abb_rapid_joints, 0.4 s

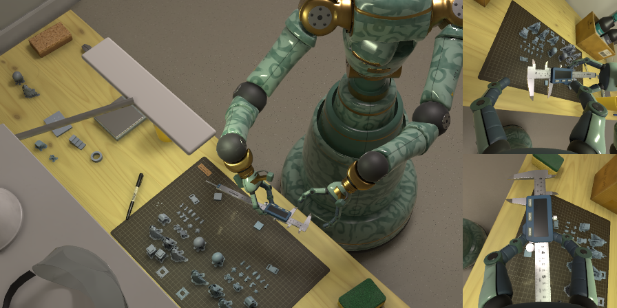R joints 41 38 3 87 67 -92 24, 499 -291 129, 48 48 -73, 86 -41 29, 24, tips 0 -18 95, 0 17 96. L joints 68 -11 -41 61 48 -64 109, 531 -187 163, 35 -71 -62, -54 -69 49, 70, tips 0 42 95, 0 -39 95. Torso joints 279. Camera 1278 -300 1629, -52 -5 -85, -3 100 -4
T_ROB_R: MoveAbsJ [41.1,38.0,3.0,86.8,66.5,-91.7,24.1], vmax, fine, tool0;
T_ROB_R: g_MoveTo 24.4;
T_ROB_R: Set_thumb [0.0,-18.1,95.4];
T_ROB_R: Set_index [0.0,17.2,96.1];
T_ROB_L: MoveAbsJ [67.8,-11.5,-40.5,61.3,48.3,-63.8,109.5], vmax, fine, tool0;
T_ROB_L: g_MoveTo 70.0;
T_ROB_L: Set_thumb [0.0,41.5,95.3];
T_ROB_L: Set_index [0.0,-39.3,95.4];
Set_torso [279.4];

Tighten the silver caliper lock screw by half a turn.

T_ROB_R: MoveAbsJ [44.1,37.1,-1.3,85.9,73.9,-96.0,5.1], vmax, fine, tool0;
T_ROB_R: g_MoveTo 9.6;
T_ROB_R: Set_thumb [0.0,10.5,78.6];
T_ROB_R: Set_index [0.0,-21.1,68.0];
T_ROB_L: MoveAbsJ [66.0,-7.2,-36.2,68.2,54.7,-75.9,119.7], vmax, fine, tool0;
T_ROB_L: g_MoveTo 37.7;
T_ROB_L: Set_thumb [0.0,23.9,84.6];
T_ROB_L: Set_index [0.0,-23.0,84.7];
